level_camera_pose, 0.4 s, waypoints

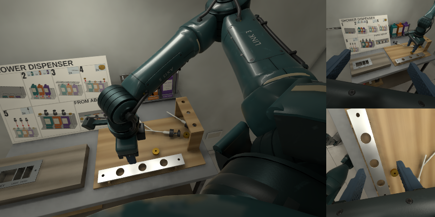R -95 409 247, -3 99 12, -18 -12 98, 60. L -402 130 -117, 15 32 93, 96 18 -22, 110. Base. Head -40 44. Camera 535, 0 69 72, 100 0 0
R476602312497599512482488598060 L399532221515532593596518478110 B500500500 E500500

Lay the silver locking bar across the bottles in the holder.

R475616308497599513479487597060 L399532221516532593596518478110
